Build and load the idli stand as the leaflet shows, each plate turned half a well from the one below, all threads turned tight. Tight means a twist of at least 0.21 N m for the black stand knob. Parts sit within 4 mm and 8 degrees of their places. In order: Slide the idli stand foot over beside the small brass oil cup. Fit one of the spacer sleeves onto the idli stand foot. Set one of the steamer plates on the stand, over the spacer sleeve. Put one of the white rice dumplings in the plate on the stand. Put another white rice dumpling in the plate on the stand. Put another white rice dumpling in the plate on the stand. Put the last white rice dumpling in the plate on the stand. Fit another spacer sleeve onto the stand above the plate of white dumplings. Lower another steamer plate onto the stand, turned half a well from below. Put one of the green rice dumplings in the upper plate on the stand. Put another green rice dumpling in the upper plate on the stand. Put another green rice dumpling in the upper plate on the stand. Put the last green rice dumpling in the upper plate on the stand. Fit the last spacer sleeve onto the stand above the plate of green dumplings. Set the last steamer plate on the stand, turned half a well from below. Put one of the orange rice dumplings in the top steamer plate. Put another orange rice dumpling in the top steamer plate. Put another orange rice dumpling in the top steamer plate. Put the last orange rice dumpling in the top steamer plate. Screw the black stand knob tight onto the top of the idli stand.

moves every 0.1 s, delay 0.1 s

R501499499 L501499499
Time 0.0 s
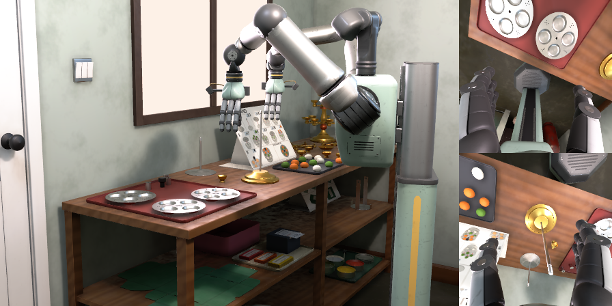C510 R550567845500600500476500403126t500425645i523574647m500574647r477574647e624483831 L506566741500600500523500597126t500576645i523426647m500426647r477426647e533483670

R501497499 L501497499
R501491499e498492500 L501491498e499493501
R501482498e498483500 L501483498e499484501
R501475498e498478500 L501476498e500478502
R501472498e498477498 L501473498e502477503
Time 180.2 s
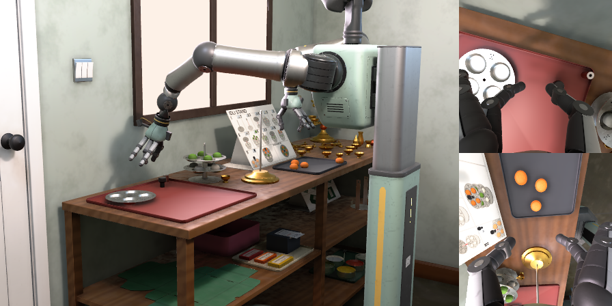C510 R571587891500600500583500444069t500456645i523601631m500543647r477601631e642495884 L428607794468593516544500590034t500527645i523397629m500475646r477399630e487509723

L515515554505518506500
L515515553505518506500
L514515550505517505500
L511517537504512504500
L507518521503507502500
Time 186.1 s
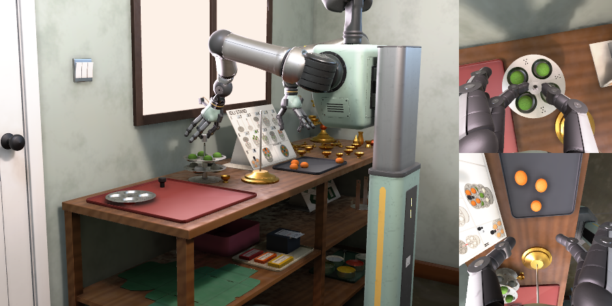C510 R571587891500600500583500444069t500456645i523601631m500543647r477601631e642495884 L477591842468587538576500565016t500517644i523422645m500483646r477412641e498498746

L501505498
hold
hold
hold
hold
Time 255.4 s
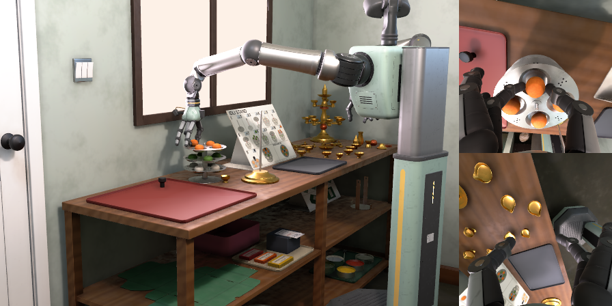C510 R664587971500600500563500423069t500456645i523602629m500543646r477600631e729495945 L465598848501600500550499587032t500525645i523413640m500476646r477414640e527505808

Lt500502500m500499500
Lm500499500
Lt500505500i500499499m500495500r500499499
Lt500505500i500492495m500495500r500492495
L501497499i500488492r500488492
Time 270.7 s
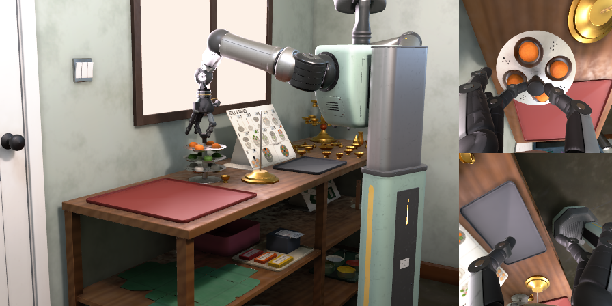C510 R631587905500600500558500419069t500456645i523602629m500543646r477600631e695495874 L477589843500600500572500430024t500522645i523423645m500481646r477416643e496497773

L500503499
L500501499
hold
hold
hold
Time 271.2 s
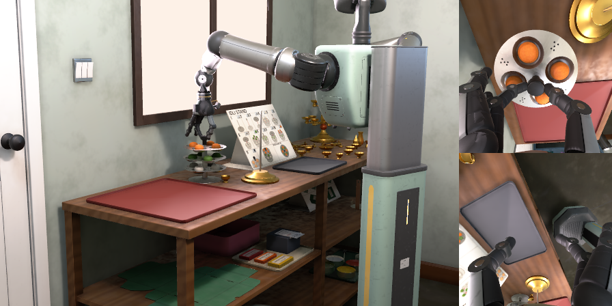C510 R632587905500600500558500419069t500456645i523602629m500543646r477600631e695495874 L477591843500600500572500430024t500522645i523423645m500481646r477416643e496498773

hold
L500499498
hold
L500499498
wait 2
L500501498t500480492m500529487
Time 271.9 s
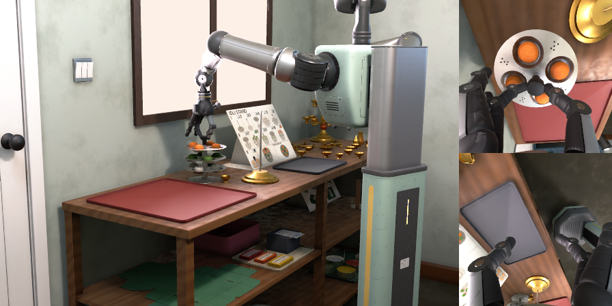C510 R632587905500600500558500419069t500456645i523602629m500543646r477600631e695495874 L477590843500600500572500430024t500522645i523423645m500481646r477416643e495498773

L500503498500502500500t500479492m500530486
L500503498500514500500
L500503498500528500500
L500503498500541501500
L500503498500550501500
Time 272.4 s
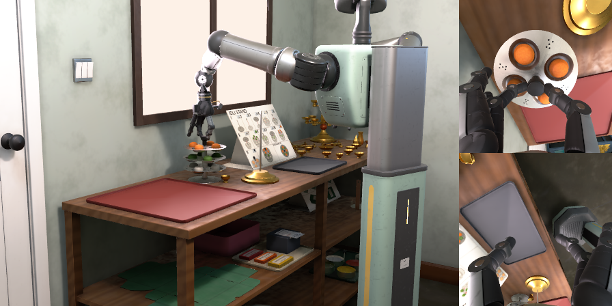C510 R632587905500600500558500419069t500456645i523602629m500543646r477600631e695495874 L477591843500600500556500417024t500522644i523423645m500481646r477416643e496498773

L500503498500555500500
L500503497500556500500e501502503
L500503497500556500500e499507502
L500503497500555500500
L500503498501556500500e501502503
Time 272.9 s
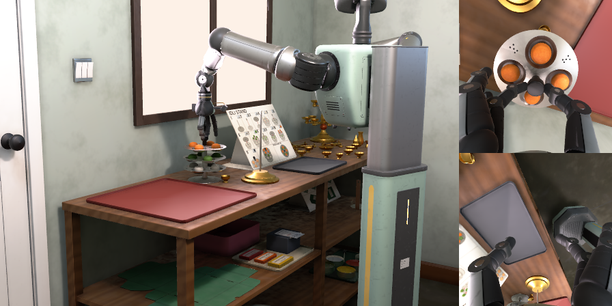C510 R632587905500600500558500419069t500456645i523602629m500543646r477600631e695495875 L477591843500600500462500408024t500522644i523423645m500481646r477416643e497496774

L500503498501557500500e500503502
L500503497500556500500e500505503
L500503498500555501500
L500503498500556500500e501503503
L500503498500556500500e500506503
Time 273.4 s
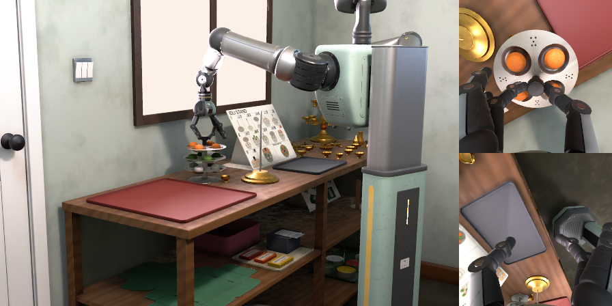C510 R632587905500600500558500419069t500456645i523602629m500543646r477600631e695495874 L477591843500600500401500485024t500522644i523423645m500481646r477416643e497495774

L499503498500556500500e500505502
L500503498501556500500e501502503
L500503498501556500500e501502503
L500503498500556500500e501504503
L500503498500556501500e501504504
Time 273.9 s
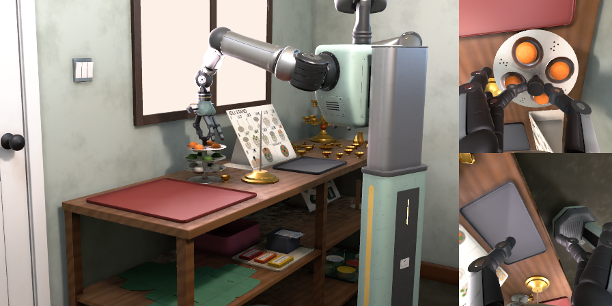C510 R632587905500600500558500419069t500456645i523602629m500543646r477600631e695495875 L477591843500600500436500577024t500522644i523423645m500481646r477416643e497495773

L500503498500556501500e501503503
L500502498500557500500e501503503
L500503498500557500500e501504503
L500503498501556500500e501502503
L500502498501555500500e501502503
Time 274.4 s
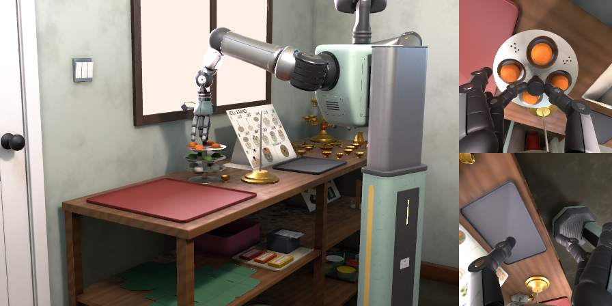C510 R632587905500600500558500419069t500456645i523602629m500543646r477600631e695495874 L477591843500600500544500590024t500522644i523423645m500481646r477416643e497495774

L500502498500553500500
L500502498500551500500
L500502498500542500500
L500502498500531500500
L500502498500518500500
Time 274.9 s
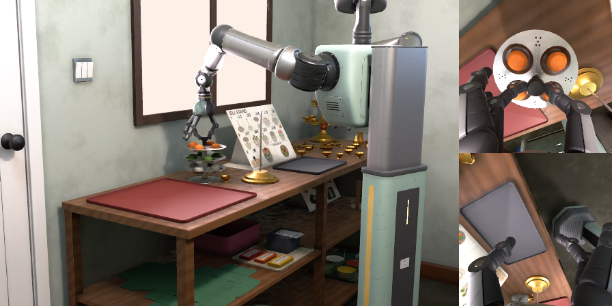C510 R632587905500600500558500419069t500456645i523602629m500543646r477600631e695495874 L477591843500600500596500529024t500522644i523423645m500481646r477416643e499492775

hold
hold
L500500498t500484494m500524490r500496498
L500499498t500494499m500508498r500499499
L500499498t500501500m500500501r500501500
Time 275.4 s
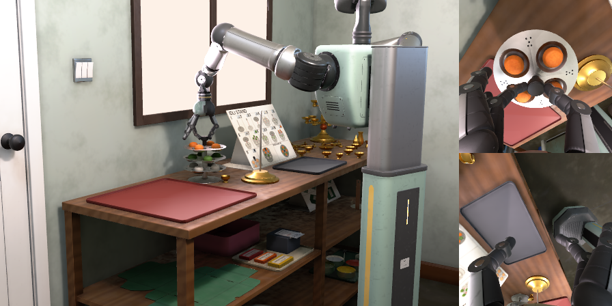C510 R632587905500600500558500419069t500456645i523602629m500543646r477600631e695495874 L477591843500600500599500514024t500522644i523423645m500481646r477416643e499491775

Lm500499500r500501501
L500499498t500501499
L500499498501498500500m500500499
L500499498500487500500t500503500i500495498m500497500r500498499
L500499498500473499500t500505500i500490495m500494500r500492495
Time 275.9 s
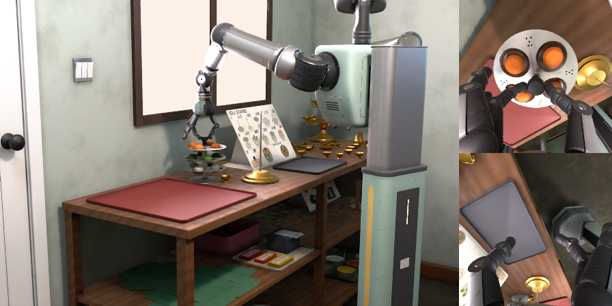C510 R632587905500600500558500419069t500456645i523602629m500543646r477600631e695495874 L477591843500600500599500515029t500525645i523423645m500478647r477416643e499491775

L501499499500459499500t500506500i500484491r500488491
L500500498500451500500t500503500i500484490m500497500r500491494
L500500498500448500500i500486491r500489491
L500500498500446500500t500499500i500490493
L500499498499446499500r500494495
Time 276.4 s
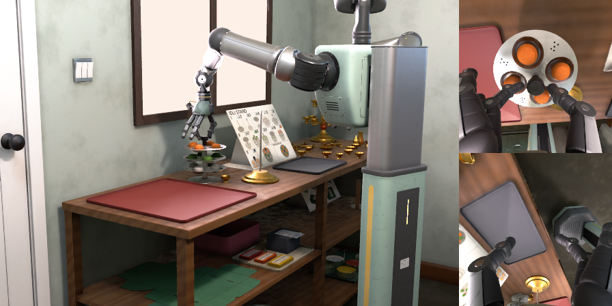C510 R631587905500600500558500419069t500456645i523602629m500543646r477600631e695495874 L477591843500600500562500579039t500529645i523403634m500473647r477405636e496496773

L500500498499447499500i500498498r500496497
L500500498500447500500i500499499r500498498e500505503
L501500498500447500500i500499499e501500502
L501498498500446500500r500498498e502499504
L501499498499446499500e503499504
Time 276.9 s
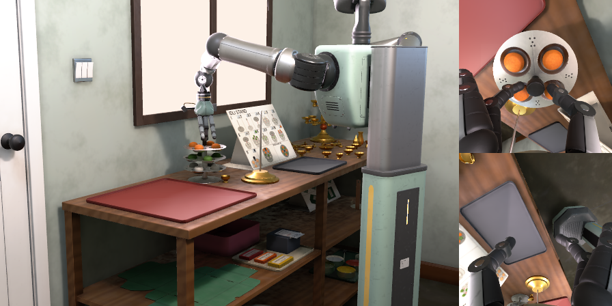C510 R631587905500600500558500419069t500456645i523602629m500543646r477600631e695495874 L477591843500600500467500595038t500529645i523399631m500473647r477400631e495500773

L501499498499446499500
L500499499500447500500e501503503
L500500498500446500500i500498498e501502503
L501499498500446500500e501501502
L501499498499446499500e502502504
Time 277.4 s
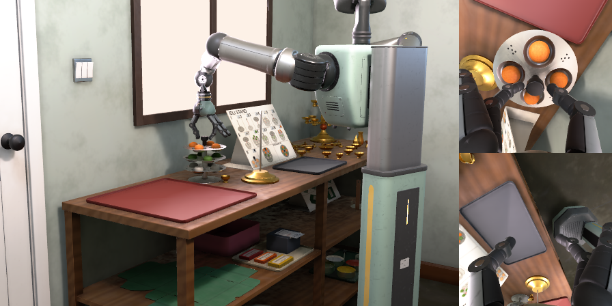C510 R631587905500600500558500419069t500456645i523602629m500543646r477600631e695495874 L477591843500600500403500523038t500529645i523399631m500473647r477399631e495500773

L501499498499445499500e502502504
L501500499500447500500i500497497e502500504
L501500499500447500500e502499503
L501499499500446500500e502501504
L501499499500445499500e501504504
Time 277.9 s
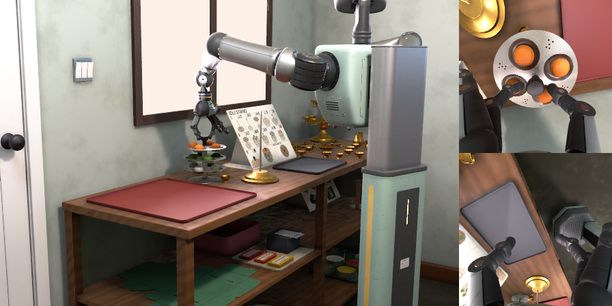C510 R632587905500600500558500419069t500456645i523602629m500543646r477600631e695495874 L477591843500600500436500423038t500529645i523399631m500473647r477399631e495499773

L500499499500447499500e502502505
L499500498499446500500e502502503
L500499499499446500500e502502503
L501499499500447499500e502500504
L501499499500449500500
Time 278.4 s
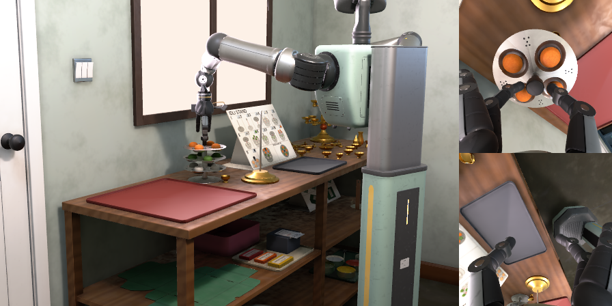C510 R632587905500600500558500419069t500456645i523602629m500543646r477600631e695495874 L477591843500600500521500402038t500529645i523399631m500473647r477399631e495500773

L500500498500453500500e500506503
L500500498500460500500e502501504
L500499499500471500500
L501499499500484500500
hold
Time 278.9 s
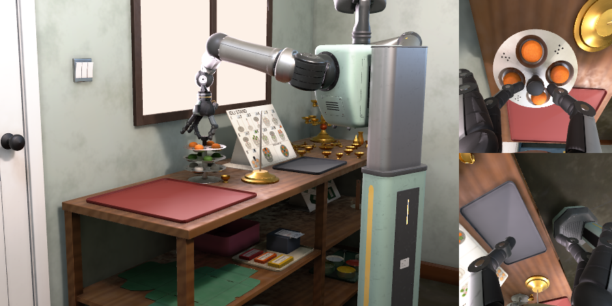C510 R631587905500600500558500419069t500456645i523602629m500543646r477600631e695495874 L477591843500600500584500446038t500529645i523399631m500473647r477399631e495500773

hold
hold
L500499498
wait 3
L500499499t500497500i500498498m500503500r500499499
Lt500496500m500505500
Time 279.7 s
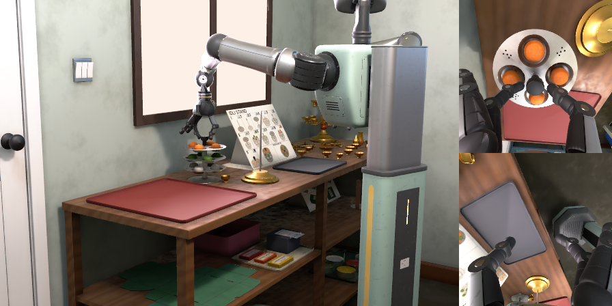C510 R632587905500600500558500419069t500456645i523602629m500543646r477600631e695495874 L477591843500600500586500450038t500529645i523399631m500473647r477399631e495501773

Lt500496500m500505500
Lt500496500m500505500r500498498
L500500498t500496500m500505500
Lt500496500m500501500
Lt500499500m500502499
Lt500493498i500499499m500514495r500499499
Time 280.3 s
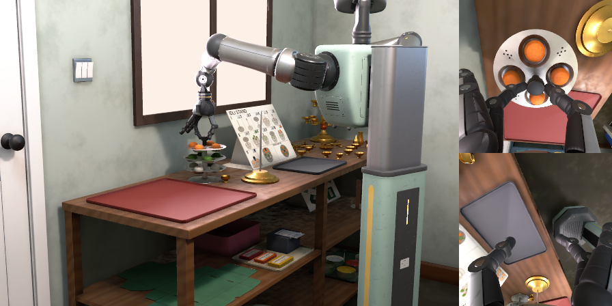C510 R632587905500600500558500419069t500456645i523602629m500543646r477600631e695495874 L477591843500600500586500450028t500523645i523400632m500478647r477400632e495501773

L500502499t500485494i500502501m500526489r500502502
L500504499500502500500t500480492i500505504m500532485r500505504
L501504498500513500500i500506505m500530486r500507505
L501504498500527500500t500480492i500504503m500530486r500507505e504495504
L500503498500540500500i500503502r500507505
L500503498500549500500r500507504
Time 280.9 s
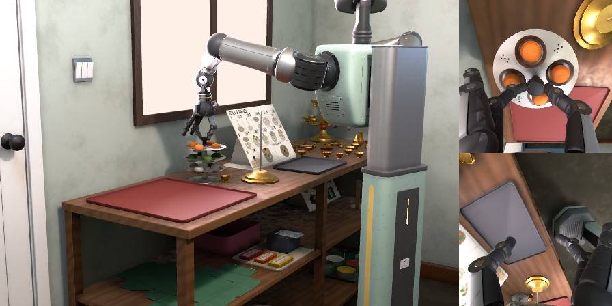C510 R632587905500600500558500419069t500456645i523602629m500543646r477600631e695495875 L477591843500600500575500434024t500522644i523408638m500480646r477407637e495499774

L501503498500554500500i500502502r500506504
L501503498501555500500i500503502
L500503497500554500500i500502501r500504502e502500503
L500503497500555500500r500502501
L500503497500555500500e500505503
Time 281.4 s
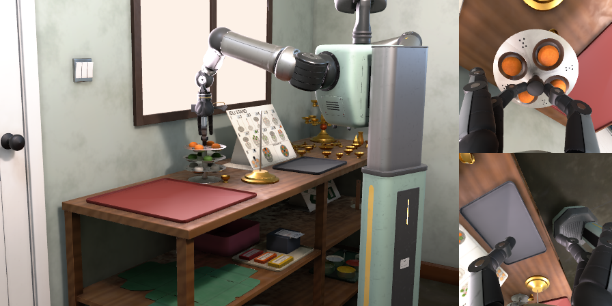C510 R632587905500600500558500419069t500456645i523602629m500543646r477600631e695495875 L477591843500600500489500401024t500522644i523413642m500480646r477415642e497495774

L500503497500554500500r500502501
L500503497500554500500e501504504
L500503497500554500500e500505502
L500503497500554500500
L500503497500554500500e501503503
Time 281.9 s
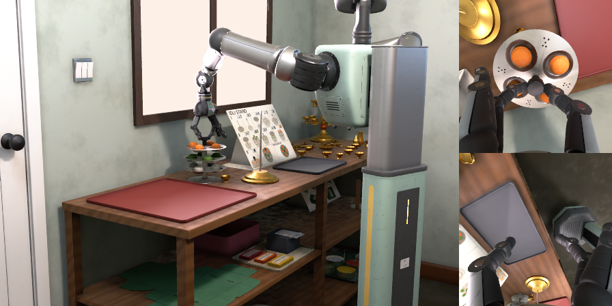C510 R632587905500600500558500419069t500456645i523602629m500543646r477600631e695495874 L477591843500600500410500456024t500522644i523416643m500480646r477418644e497496774

L499503497500555500500e500505502
L499503497501555500500
L499503497500555500500e501503503
L499503498500555500500e500507503
L499503498500554500500
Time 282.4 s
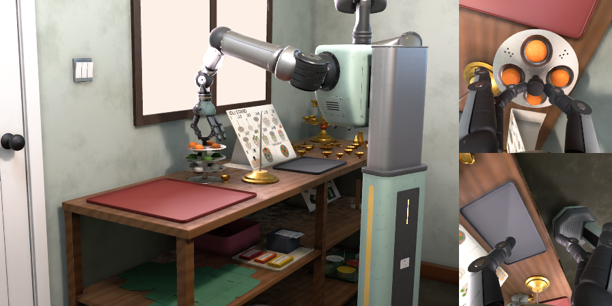C510 R632587905500600500558500419069t500456645i523602629m500543646r477600631e695495874 L477591843500600500415500552024t500522644i523416643m500480646r477418644e497495774

L499503498501555501500e501502503
L499503498501555501500e500504503
L499502498500554500500e500506503
L499503498500554500500e500506503
L499503498501554500500
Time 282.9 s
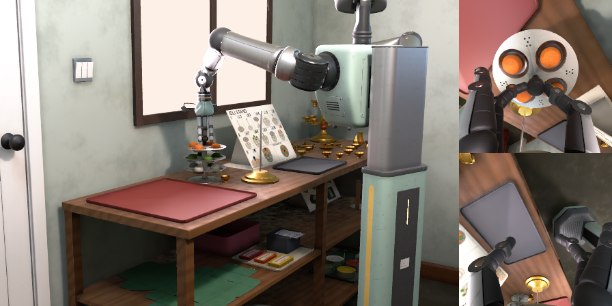C510 R632587905500600500558500419069t500456645i523602629m500543646r477600631e695495874 L477591843500600500499500600024t500522644i523416643m500480646r477418644e497496774

L499502498501554500500e501502503
L500502498501554500500e500505503
L500502499501551500500
L500502499500548500500
L500502498500540501500
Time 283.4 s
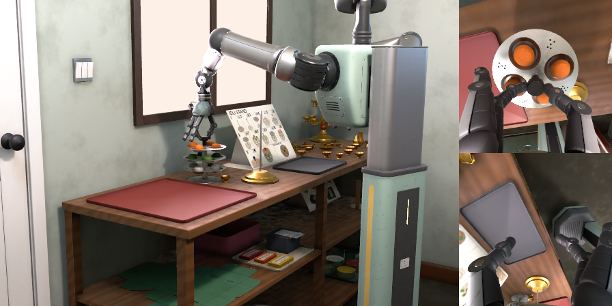C510 R632587905500600500558500419069t500456645i523602629m500543646r477600631e695495874 L477592843500600500587500549024t500522644i523416643m500480646r477418644e498494775

L500502498501531500500
L500502498501518500500
hold
hold
hold
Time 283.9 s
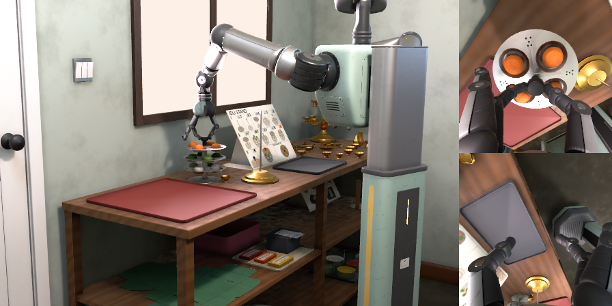C510 R632587905500600500558500419069t500456645i523602629m500543646r477600631e695495874 L477592843500600500599500514024t500522644i523416643m500480646r477418644e498492774

L500500498t500490497i500497498m500516495
L500499498t500501500i500499500m500501500
L500499498m500499500
L500499498
Lt500500499
L500499499500498500500t500501500m500499500r500499499
L500499499500487500500t500504500i500497498m500495500r500496498
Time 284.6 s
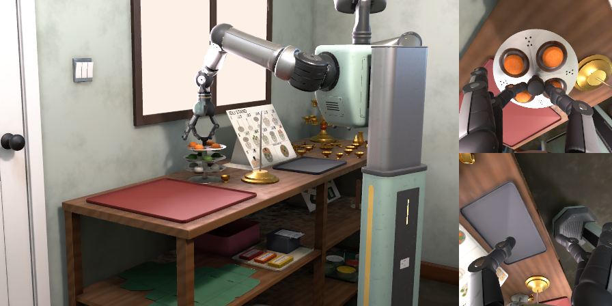C510 R632587905500600500558500419069t500456645i523602629m500543646r477600631e695495874 L477591843500600500599500515029t500525644i523416643m500478646r477418644e498492774

L500499499500473499500t500504500
L499499498500460499500t500503500i500495497r500494497
L500500498499451500500i500490493r500490493
L500500498499447500500i500490493r500488491
L500500498500446500500t500501501i500491493r500488491
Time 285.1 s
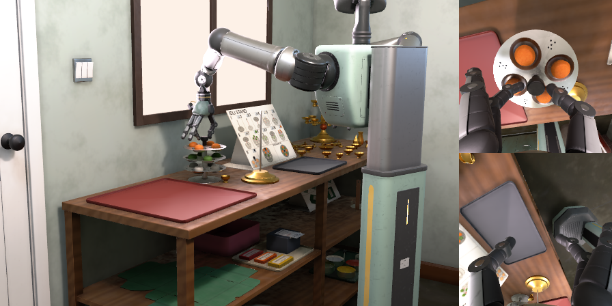C510 R631587905500600500558500419069t500456645i523602629m500543646r477600631e695495874 L477591843500600500570500572037t500528644i523408638m500474646r477409638e497496774

L500499498500446500500i500493494r500491493
L500499498500446499500i500493494e499508503
L500499498500446499500i500496496r500498498e500504502
L501499498499446500500e502501503
L501500498499446500500i500496496r500498498e502501503
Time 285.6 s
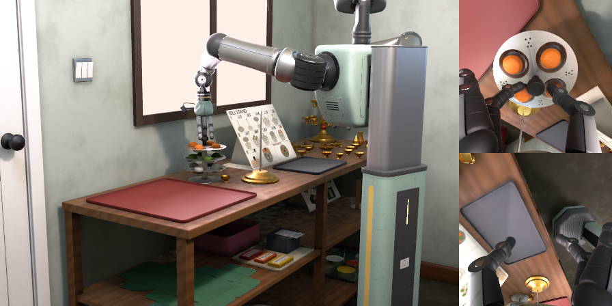C510 R631587905500600500558500419069t500456645i523602629m500543646r477600631e695495874 L476591843500600500476500597038t500529645i523401633m500473646r477400631e495500773

L501499498500447500500i500496496r500497497e501501503
L500499498500447500500i500494494e501502503
L500500498500446499500i500496496e501504504
L501500498500447499500r500496497e502501504
L501499498499446500500e502501503
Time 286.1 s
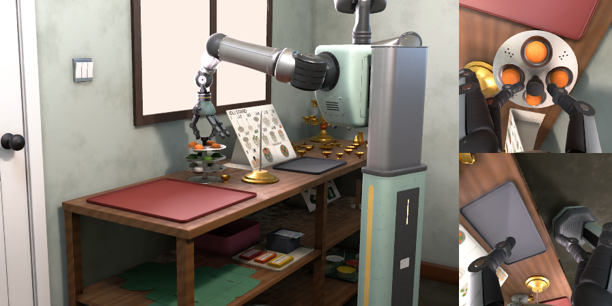C510 R632587905500600500558500419069t500456645i523602629m500543646r477600631e695495874 L476591842500600500405500532038t500529645i523402633m500473646r477400631e494500773

L501498499499447500500r500498498e503500505
L501499499500447499500e502500504
L501499499500446499500i500496496e501502503
L500500498500446500500e501503504
L500500498499447500500e502503504
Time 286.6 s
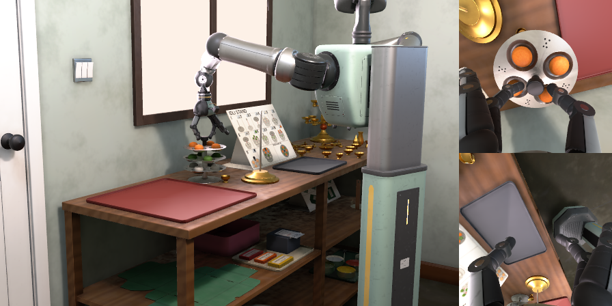C510 R632587905500600500558500419069t500456645i523602629m500543646r477600631e695495874 L477591843500600500422500437038t500529645i523402633m500473646r477397629e495500773

L501499499500447500500e502501504
L501499499500446500500i500496496e502501504
L500499499500446499500e502501504
L500500499500445499500e502501504
L500499499500447500500e502502505
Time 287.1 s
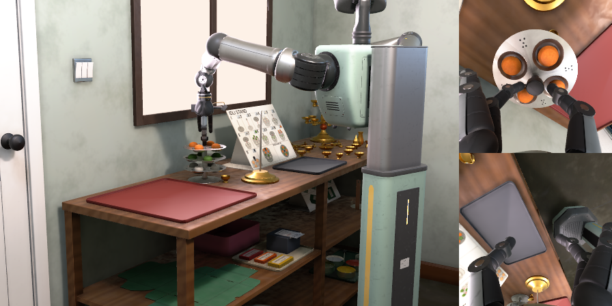C510 R632587905500600500558500419069t500456645i523602629m500543646r477600631e695495874 L477591843500600500511500401038t500529645i523403634m500473646r477397629e495500773

L500499499500449500500e502502505
L500500498500453499500i500496497e502501505
L500499498500460499500
L500499498500470500500
L500500498500484500500i500496496
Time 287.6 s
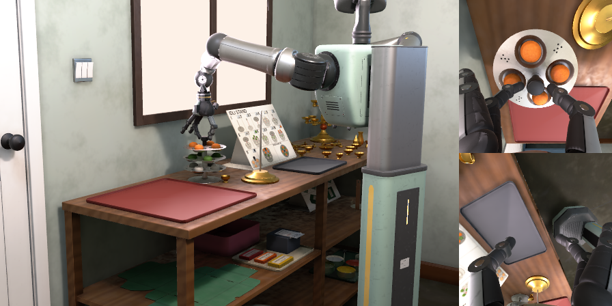C510 R632587905500600500558500419069t500456645i523602629m500543646r477600631e695495874 L477591843500600500582500443038t500529645i523401632m500473646r477397629e495500773

L501500499
Li500496497
Li500497498
L500499499500500500500i500497497
hold
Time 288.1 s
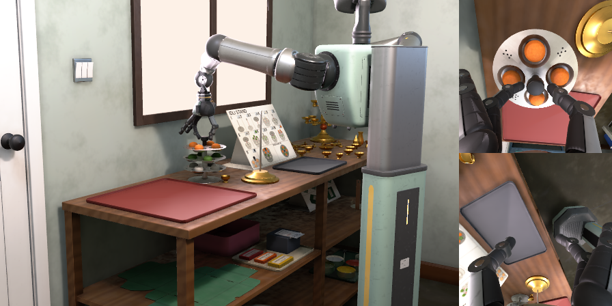C510 R632587905500600500558500419069t500456645i523602629m500543646r477600631e695495874 L477591843500600500587500450038t500529645i523398630m500473646r477397629e494501773

Li500498498
hold
Lt500498500i500497498m500501501
L501499498t500495500m500504501
Lt500495500
Lt500495500m500506500
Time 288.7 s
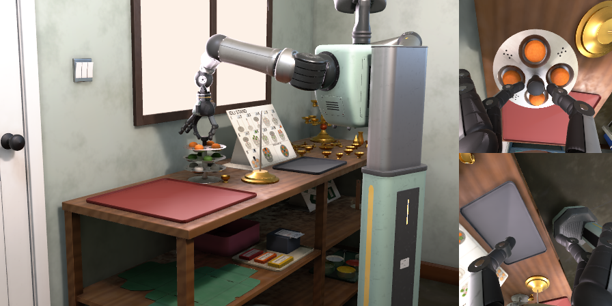C510 R632587905500600500558500419069t500456645i523602629m500543646r477600631e695495874 L477591843500600500587500450034t500526645i523398630m500475647r477397629e494501773

Lt500495500m500506500
Lt500495500m500506500
Lt500496499m500507498
Lt500488495i500505504m500519492r500505504
Lt500481492i500506505m500530486r500506505
L501502499t500479491i500506505m500532484r500506505
